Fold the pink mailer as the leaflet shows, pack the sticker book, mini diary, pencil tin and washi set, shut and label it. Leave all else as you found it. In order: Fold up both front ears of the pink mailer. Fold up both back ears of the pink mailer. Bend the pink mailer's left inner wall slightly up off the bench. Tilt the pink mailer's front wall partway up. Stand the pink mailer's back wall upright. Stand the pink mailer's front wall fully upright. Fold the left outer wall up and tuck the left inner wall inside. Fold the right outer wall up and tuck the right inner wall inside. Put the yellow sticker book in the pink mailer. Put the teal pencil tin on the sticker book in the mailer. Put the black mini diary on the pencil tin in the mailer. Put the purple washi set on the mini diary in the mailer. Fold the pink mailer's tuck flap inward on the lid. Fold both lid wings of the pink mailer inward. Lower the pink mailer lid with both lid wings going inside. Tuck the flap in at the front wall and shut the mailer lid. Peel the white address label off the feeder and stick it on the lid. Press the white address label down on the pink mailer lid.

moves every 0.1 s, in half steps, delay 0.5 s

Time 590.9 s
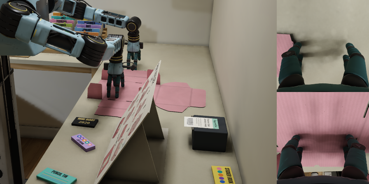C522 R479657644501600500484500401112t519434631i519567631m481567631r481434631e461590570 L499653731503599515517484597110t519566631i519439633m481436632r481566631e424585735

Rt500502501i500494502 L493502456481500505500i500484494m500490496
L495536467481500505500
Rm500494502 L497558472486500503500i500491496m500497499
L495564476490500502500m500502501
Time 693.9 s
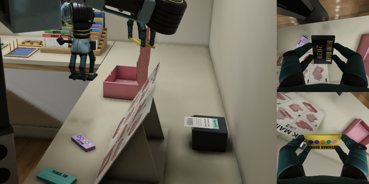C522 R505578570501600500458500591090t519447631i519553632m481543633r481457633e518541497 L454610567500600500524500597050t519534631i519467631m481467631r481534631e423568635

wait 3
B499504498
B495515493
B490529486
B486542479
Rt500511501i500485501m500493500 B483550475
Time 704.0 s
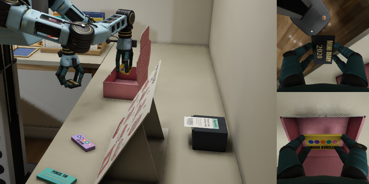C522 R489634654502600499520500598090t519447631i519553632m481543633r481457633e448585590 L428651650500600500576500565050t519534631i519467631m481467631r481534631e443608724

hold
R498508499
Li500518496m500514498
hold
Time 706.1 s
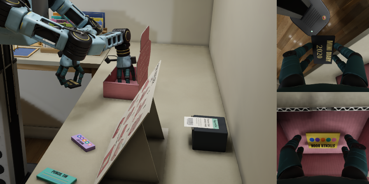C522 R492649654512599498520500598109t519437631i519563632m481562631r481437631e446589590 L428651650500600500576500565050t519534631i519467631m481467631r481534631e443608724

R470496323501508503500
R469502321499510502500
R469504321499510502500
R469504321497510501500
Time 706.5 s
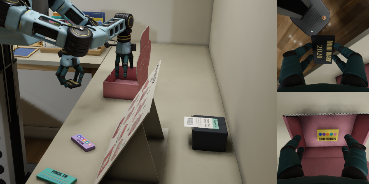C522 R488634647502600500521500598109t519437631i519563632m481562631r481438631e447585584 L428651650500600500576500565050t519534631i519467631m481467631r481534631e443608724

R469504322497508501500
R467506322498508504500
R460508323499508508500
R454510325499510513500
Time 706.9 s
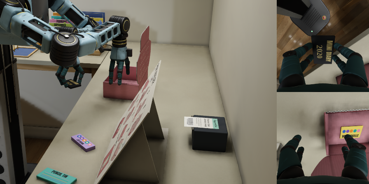C522 R484633619502600501526498597109t519437631i519563632m481562631r481437631e439586560 L428651650500600500576500565050t519534631i519467631m481467631r481534631e443608724

R448510329498510514500
R446510330499510517500
R443510331498508514500
R443512331499508513500
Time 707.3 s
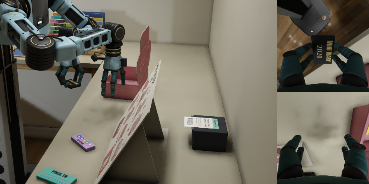C522 R478634586500600501531499595109t519437631i519563632m481562631r481437631e419582537 L427651650500600500576500565050t519534631i519467631m481467631r481534631e443608724

R443510331498508505500
R445510332498510499500
R445510332496510494500
R445510332497510492500
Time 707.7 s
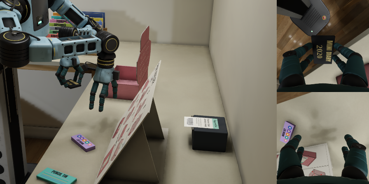C522 R471635562493600502535501594109t519437631i519563632m481562631r481437631e407577529 L427651650500600500576500565050t519534631i519467631m481467631r481534631e443608724

R448510331495508491500
R448508331495508491500
R449510333495508491500
R448508335497508492500
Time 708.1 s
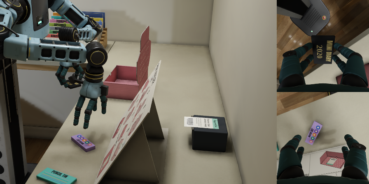C522 R462638534490600502540502592109t519437631i519563632m481562631r481437631e394571524 L428651650500600500576500565050t519534631i519467631m481467631r481534631e443608724

R451508352497508492500
R460506378497508492500
R470506415
R483502453
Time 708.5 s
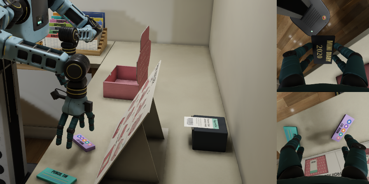C522 R454640506495600502544501590109t519437631i519563632m481562631r481437631e385565523 L427651650500600500576500565050t519534631i519467631m481467631r481534631e443608724

hold
hold
hold
hold
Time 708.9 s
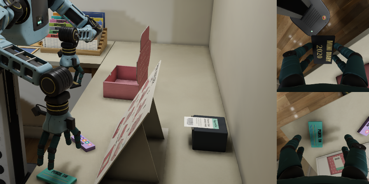C522 R447641483500600501548499588109t519437631i519563632m481562631r481437631e384565523 L428651650500600500576500565050t519534631i519467631m481467631r481534631e443608724

hold
hold
hold
R500498504
hold
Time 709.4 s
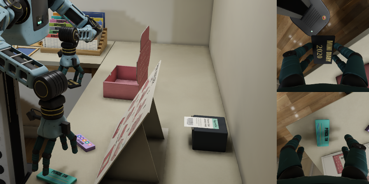C522 R445642479500600500549500587109t519437631i519563632m481562631r481437631e386566523 L428651650500600500576500565050t519534631i519467631m481467631r481534631e443608724

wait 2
Rt500505500i500495500m500495500r500505500
Rt500511500i500489500m500489500r500511500
Rt500511500m500489500r500511500
Rt500511499i500490499m500489499r500511499
Rt500505499i500490499m500491499r500509499
Rt500504500i500497500m500496500r500504500
Rt500503500i500496500m500497500r500504500
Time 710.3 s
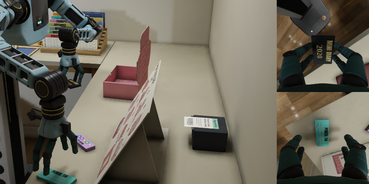C522 R446642479500600500549500587105t519440632i519561632m481560631r481440631e386566523 L428651650500600500576500565050t519534631i519467631m481467631r481534631e443608724

Rt500504500i500497500m500495500r500505500
Rt500507500i500490500m500489500r500510500
Rt500502500i500497500m500496500r500503500
R498500504t500499500i500500499m500502500r500498500
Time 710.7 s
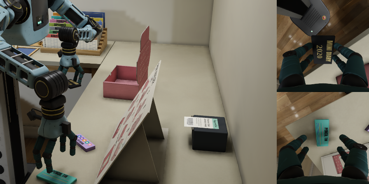C522 R446642479500600500549500587079t519452631i519548631m481547631r481453631e386566523 L428651650500600500576500565050t519534631i519467631m481467631r481534631e443608724

R497518503i500503500
R497538503
R497558501
R499568502
R497564501
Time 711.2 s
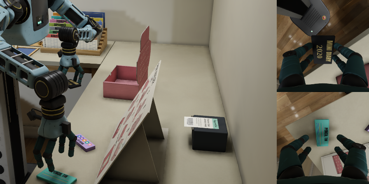C522 R446642479500600500549500587068t519458631i519542631m481540631r481459631e386566523 L428651650500600500576500565050t519534631i519467631m481467631r481534631e443608724

R498552504
R497534503
hold
hold
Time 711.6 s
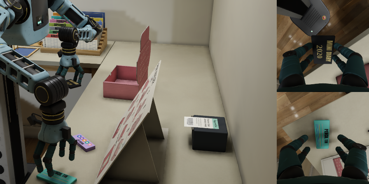C522 R445648479500600501549500587074t519455631i519545631m481544631r481455631e388570523 L427651650500600500576500565050t519534631i519467631m481467631r481534631e443608724

hold
hold
Rt500512500i500489500m500488500r500512500
hold
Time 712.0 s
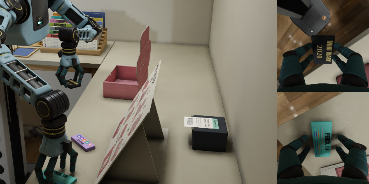C522 R445656479500600501549500587074t519455631i519545631m481544631r481455631e390572524 L428651650500600500576500565050t519534631i519467631m481467631r481534631e443608724

Rt500512500i500489500m500488500r500512500
Rt500512500i500489500m500488500r500512500
Rt500511500i500488500m500488500r500512500
Rt500505500i500488500m500495500r500511500
Rt500502499i500496499m500494499r500504499
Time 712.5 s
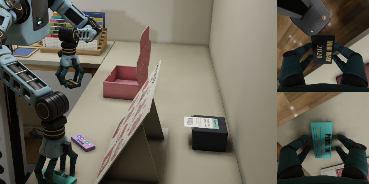C522 R445657479500600500549500587066t519459631i519542631m481541631r481458631e390573524 L427651650500600500576500565050t519534631i519467631m481467631r481534631e443608724

Rt500506498i500489497m500487497r500510497
Rt500511497i500484496m500481495r500516496
Rm500482495
R498484504t500510498
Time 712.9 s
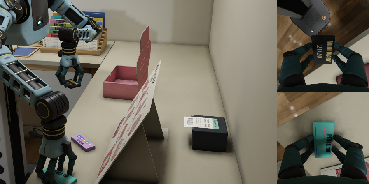C522 R445657479500600500549500587046t519470631i519533632m481531632r481469631e390573524 L427651650500600500576500565050t519534631i519467631m481467631r481534631e443608724

R498454504
R503426528500492500500
R509412569500480500500
R517420616500466500500
R521436651500456500500
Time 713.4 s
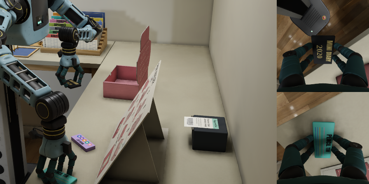C522 R445657479500600500549500587045t519470631i519532631m481530631r481469631e390573524 L428651650500600500576500565050t519534631i519467631m481467631r481534631e443608724

R524452670500448500500
R527460678502446501500
R528464680502444501500
R529466683502444501500
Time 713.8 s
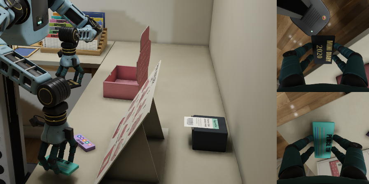C522 R447645487500600500541500591045t519470631i519532631m481530631r481469631e383565523 L427651650500600500576500565050t519534631i519467631m481467631r481534631e443608724

R532470682503444499500
R536476682503444499500
R543480681501446498500e573554503
R548484680501444498500e591562512
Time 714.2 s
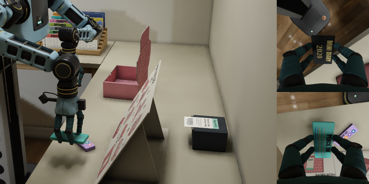C522 R451638511500600499517501599045t519470631i519532631m481530631r481469631e379560523 L428651650500600500576500565050t519534631i519467631m481467631r481534631e443608724

R548486678501446498500e607560521
R548488680501444498500
R548488678499446497500
R548488678499446497500
